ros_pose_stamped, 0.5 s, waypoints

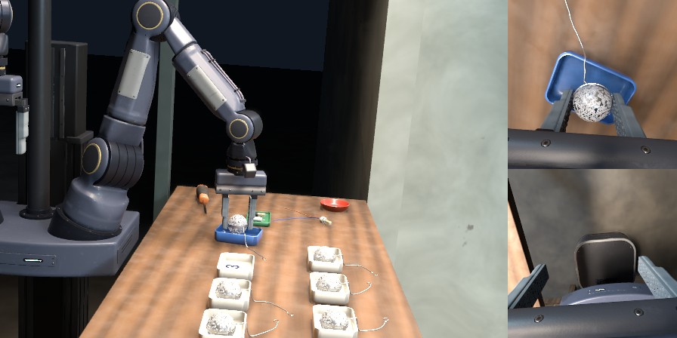R 440 70 253, 0 0 -100, 0 -100 0, 110. L 81 497 38, 0 0 -100, 17 -99 0, 46. Camera 1645 575 509, -98 -3 -21, -5 100 7
right_pose: {position: {x: 0.4400, y: 0.0701, z: 0.2533}, orientation: {x: 1.000, y: 0.000, z: -0.001, w: 0.001}}
right_gripper: {position: 0.1100}
left_pose: {position: {x: 0.0812, y: 0.4967, z: 0.0383}, orientation: {x: 0.996, y: 0.084, z: -0.002, w: 0.001}}
left_gripper: {position: 0.0462}

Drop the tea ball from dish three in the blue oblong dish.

right_pose: {position: {x: 0.4402, y: 0.0699, z: 0.2533}, orientation: {x: 1.000, y: 0.000, z: -0.001, w: 0.000}}
left_pose: {position: {x: 0.0815, y: 0.4974, z: 0.0288}, orientation: {x: 0.996, y: 0.084, z: -0.003, w: 0.000}}
left_gripper: {position: 0.0612}
